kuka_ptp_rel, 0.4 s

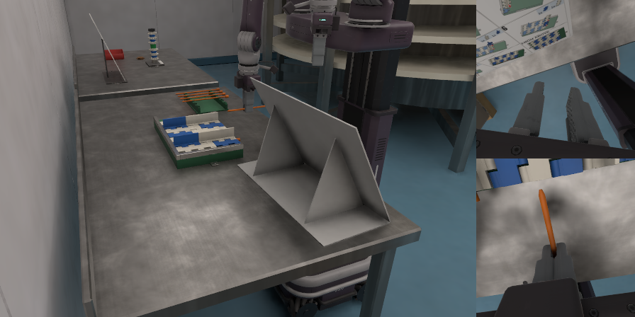R joints -32 46 38 87 -3 10 36, 360 -1 103, 0 -1 -100, 1 -100 1, 5. L joints 19 14 4 148 2 15 130, 269 259 311, -1 -1 -100, -49 -87 1, 30. Torso joints 911. Base. Camera 856 1133 520, -34 -83 -44, -93 38 0

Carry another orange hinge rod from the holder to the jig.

R: PTP_REL {A1 -1.57, A2 0.46, A3 -0.32, A4 -0.93, A5 0.02, A6 0.82, A7 1.55}
R: GRIP(0.0)
L: PTP_REL {A1 0.12, A2 0.07, A3 0.00, A4 -0.07, A5 0.07, A6 0.02, A7 -0.20}
